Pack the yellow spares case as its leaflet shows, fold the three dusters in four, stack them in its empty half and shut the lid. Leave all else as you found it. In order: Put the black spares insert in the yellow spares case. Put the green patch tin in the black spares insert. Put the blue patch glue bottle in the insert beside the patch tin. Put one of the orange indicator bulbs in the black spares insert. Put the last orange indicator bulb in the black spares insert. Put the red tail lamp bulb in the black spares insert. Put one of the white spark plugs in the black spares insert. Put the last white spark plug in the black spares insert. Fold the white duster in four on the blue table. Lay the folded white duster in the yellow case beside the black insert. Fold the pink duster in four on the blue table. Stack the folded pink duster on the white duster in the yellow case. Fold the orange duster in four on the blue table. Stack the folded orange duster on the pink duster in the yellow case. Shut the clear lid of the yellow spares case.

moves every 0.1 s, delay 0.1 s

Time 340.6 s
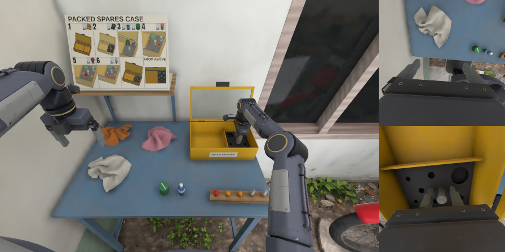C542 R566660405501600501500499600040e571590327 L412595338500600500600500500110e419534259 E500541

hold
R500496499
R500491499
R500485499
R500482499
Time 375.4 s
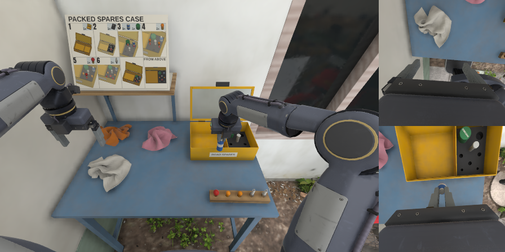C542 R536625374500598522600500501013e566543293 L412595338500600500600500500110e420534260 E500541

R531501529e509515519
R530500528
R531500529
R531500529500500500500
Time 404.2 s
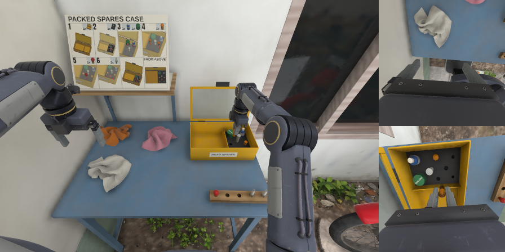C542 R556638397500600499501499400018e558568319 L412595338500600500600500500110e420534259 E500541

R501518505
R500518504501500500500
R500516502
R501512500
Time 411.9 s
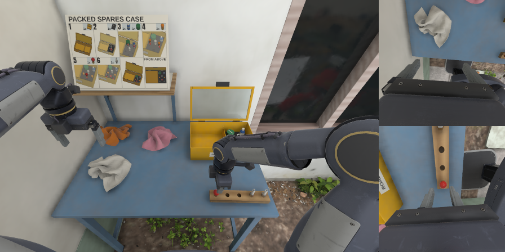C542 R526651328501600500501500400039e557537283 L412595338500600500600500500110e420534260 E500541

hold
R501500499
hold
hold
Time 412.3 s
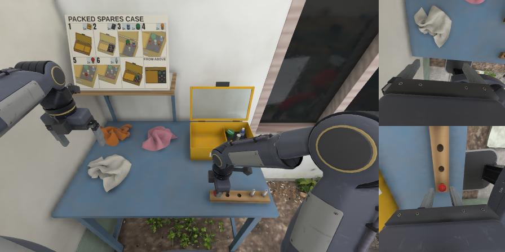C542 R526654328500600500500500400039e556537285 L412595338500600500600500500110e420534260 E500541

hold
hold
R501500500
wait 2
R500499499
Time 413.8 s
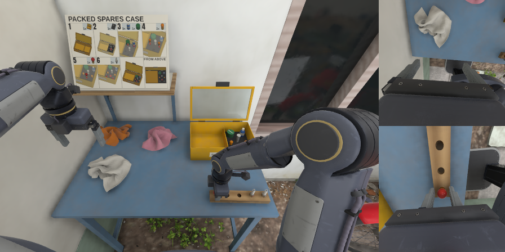C542 R526662328500600500501500400036e553540290 L412595338500600500600500500110e420534260 E500541

hold
hold
hold
R500499500500500500496
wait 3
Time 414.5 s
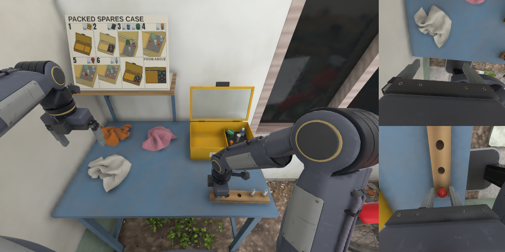C542 R526662328500600500501500400032e553540290 L412595338500600500600500500110e420534260 E500541

R501500499500500500496
hold
R501499499500500500496
hold
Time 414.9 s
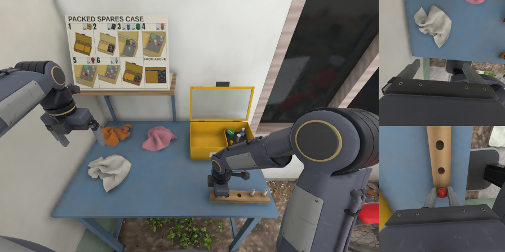C542 R526662328500600500501500400024e553540290 L412595338500600500600500500110e420534260 E500541

R500499499500500500496
hold
R500500499500500500496
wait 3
R501493499
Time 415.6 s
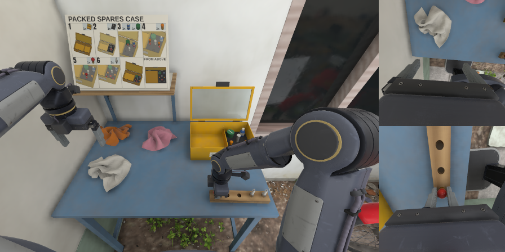C542 R526662328500600500501500400024e553540290 L412595338500600500600500500110e420534260 E500541

R501486499
R501484499
R502484500
R506481507
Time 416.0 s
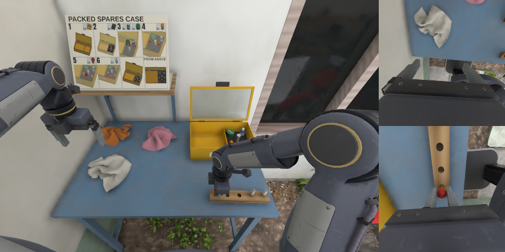C542 R526656328500600500501500400024e556537286 L412595338500600500600500500110e420534260 E500541

R511477513
R513477516 L501499499
R513476516
R512477515
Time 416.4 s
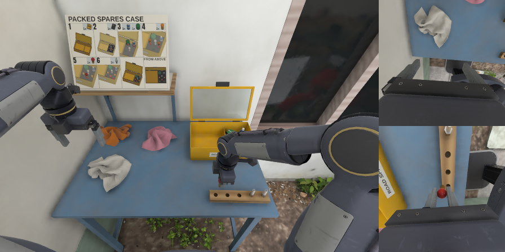C542 R531646335500600500501500400024e560536282 L412595338500600500600500500110e420534260 E500541

R513477517
R518484525
R523491533
R525494535
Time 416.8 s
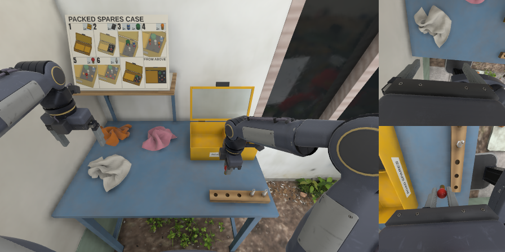C542 R539639346499600500501500400024e562538284 L412595338500600500600500500110e420534260 E500541

R526493537
R526493536
R525494536
R525494535
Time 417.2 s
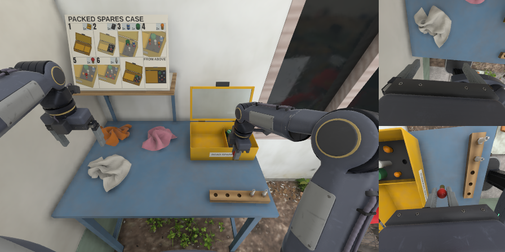C542 R550636362499600499501499400024e563543293 L412595338500600500600500500110e420534260 E500541

R525494536
R522498537
R520502538
R519504539
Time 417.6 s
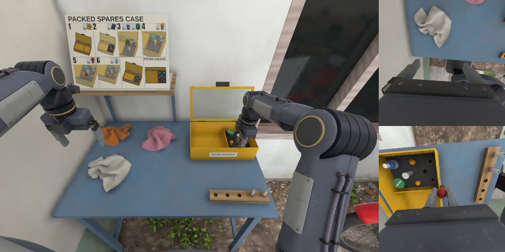C542 R560635379499600499501499400024e563551304 L412595338500600500600500500110e420534260 E500541

R518505536
R512510523
R505516509
R501519503
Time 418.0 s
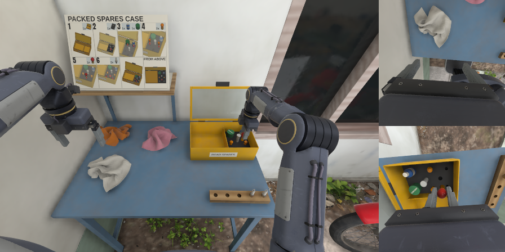C542 R565640390499600500501500400024e563561313 L412595338500600500600500500110e419534259 E500541

R501518502
R501515501
R500513499
R500511499
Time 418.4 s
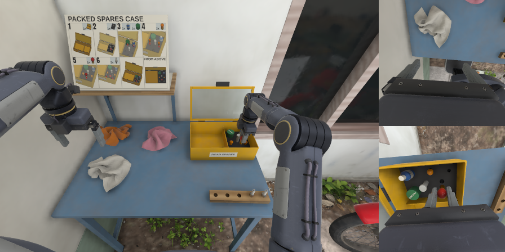C542 R566647390499600500501500400024e564564316 L412595338500600500600500500110e419534259 E500541

R500510499e504505503
R500510499
R500511499
R500508499
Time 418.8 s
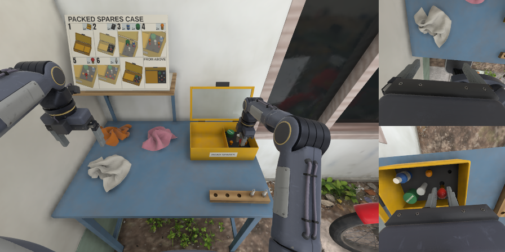C542 R566652391500600500501500400024e565566317 L412595338500600500600500500110e419534259 E500541

R500505499
hold
hold
hold
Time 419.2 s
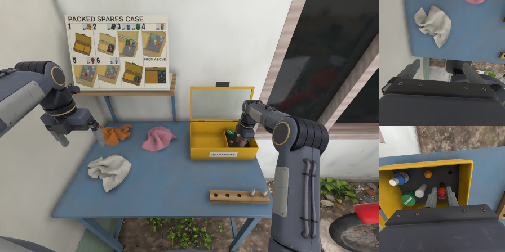C542 R566654391500600500501500400024e565566317 L412595338500600500600500500110e420534259 E500541

hold
hold
hold
R500499498
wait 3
R501500500
R501501500
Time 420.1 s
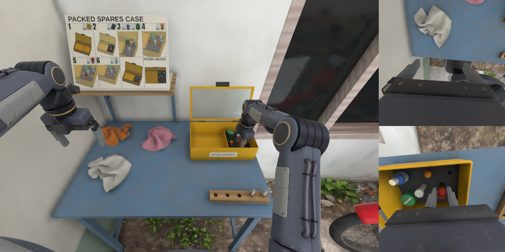C542 R566654390500600500501500400024e565566317 L412595338500600500600500500110e420534259 E500541

R501501499
R501501499501500499500
R501502499
R500503499500500500500
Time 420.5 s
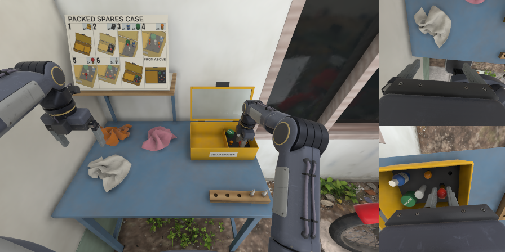C542 R566655390500600501501501400024e565566317 L412595338500600500600500500110e419534259 E500541

R500504499
R500503499
R500503499
R500504499
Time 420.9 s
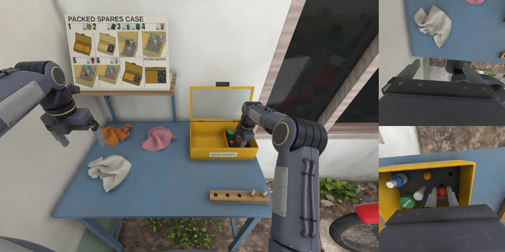C542 R566656390500600500501500400024e565567318 L412595338500600500600500500110e419534259 E500541

R500504499
R500503499
R500502499
hold
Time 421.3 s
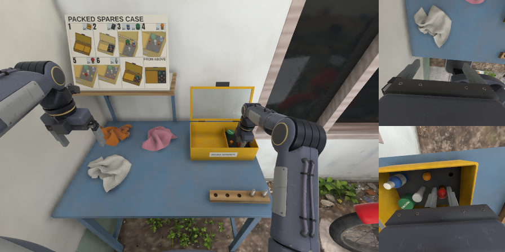C542 R566658390500600500501500400024e565568318 L412595338500600500600500500110e420534259 E500541

hold
hold
R500501499
R500503499
R500504499
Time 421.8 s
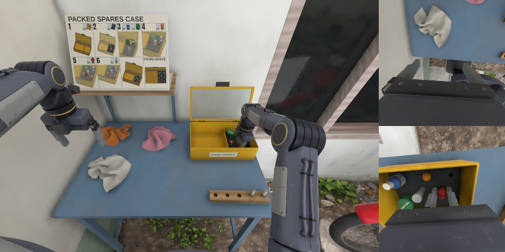C542 R566659391500600500501500400024e565568318 L412595338500600500600500500110e420534259 E500541

R500503499
R500503499
R500504499
R501504499
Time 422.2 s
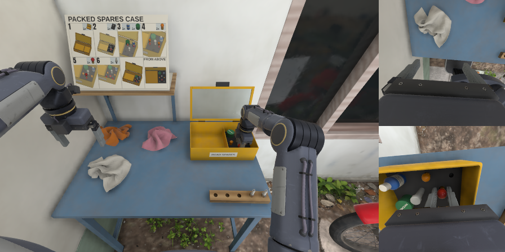C542 R566661391500600500501500400024e565569319 L412595338500600500600500500110e420534259 E500541

R501503499
hold
R500503499
hold
hold
